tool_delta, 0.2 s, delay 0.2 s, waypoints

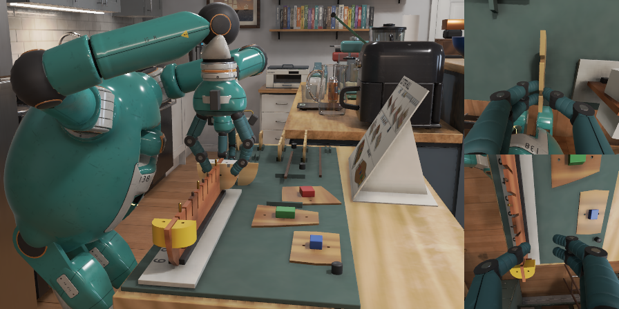R -19 218 854, 2 100 0, 99 -2 -17, 34, tips 0 -26 145, 12 25 146, -12 25 147. L -18 319 1258, 1 100 6, -17 6 -98, 1, tips 0 9 145, 12 -9 146, -12 -9 146. Base. Camera 384, 0 23 97, 100 0 0

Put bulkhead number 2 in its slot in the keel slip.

R500500500500500500499t500500500i500500500m500500499 L498519443500500500499t500485493i500511495m500512494 B500500500
